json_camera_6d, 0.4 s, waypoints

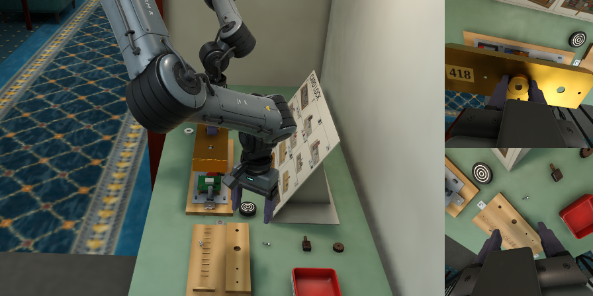R 70 146 1098, -3 84 54, 86 30 -42, 74. L -28 -62 1338, -3 84 54, -3 54 -84, 42. Base. Camera 849, 2 -84 -54
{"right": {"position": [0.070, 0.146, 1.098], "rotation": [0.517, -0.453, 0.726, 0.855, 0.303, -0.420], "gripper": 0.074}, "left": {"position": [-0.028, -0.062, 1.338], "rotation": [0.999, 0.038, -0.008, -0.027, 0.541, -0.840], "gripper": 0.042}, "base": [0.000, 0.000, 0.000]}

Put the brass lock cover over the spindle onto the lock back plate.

{"right": {"position": [0.070, 0.146, 1.098], "rotation": [0.517, -0.453, 0.726, 0.855, 0.302, -0.420], "gripper": 0.074}, "left": {"position": [-0.028, -0.025, 1.362], "rotation": [1.000, 0.019, -0.003, -0.013, 0.542, -0.840], "gripper": 0.030}, "base": [0.000, 0.000, 0.000]}
